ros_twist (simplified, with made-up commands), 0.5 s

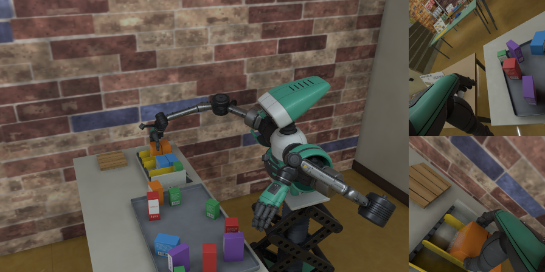R 607 -490 947, 0 -1 -100, 19 -98 1, 66, tips 14 6 124, 23 87 126, 6 87 125, -10 42 56, -22 42 51. L 300 402 1086, -1 1 -100, -87 -50 0, 96, tips 15 12 123, 21 -106 124, 4 -106 125, -13 -107 122, -28 -104 102. Base. Camera 723 1373 1914, -19 -88 -44, -98 21 0

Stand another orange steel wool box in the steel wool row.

right_twist: {linear: {x: 0.000, y: 0.000, z: -0.007}, angular: {x: 0.00, y: 0.00, z: 0.00}}
right_gripper: {position: 0.060}
right_thumb: {thumb_x: -0.002, thumb_y: -0.033, thumb_z: 0.002}
right_index: {index_x: 0.002, index_y: 0.017, index_z: 0.000}
right_middle: {middle_x: 0.000, middle_y: 0.018, middle_z: 0.003}
right_ring: {ring_x: 0.000, ring_y: 0.000, ring_z: 0.000}
right_little: {little_x: 0.000, little_y: 0.000, little_z: 0.000}
left_twist: {linear: {x: 0.000, y: 0.000, z: 0.000}, angular: {x: 0.00, y: 0.00, z: 0.00}}
left_gripper: {position: 0.096}
left_thumb: {thumb_x: 0.000, thumb_y: 0.000, thumb_z: 0.000}
left_index: {index_x: 0.000, index_y: 0.000, index_z: 0.000}
left_middle: {middle_x: 0.000, middle_y: 0.000, middle_z: 0.000}
left_ring: {ring_x: 0.000, ring_y: 0.000, ring_z: 0.000}
left_little: {little_x: 0.000, little_y: 0.000, little_z: 0.000}
cmd_vel: {linear: {x: 0.000, y: 0.000}, angular: {z: 0.000}}
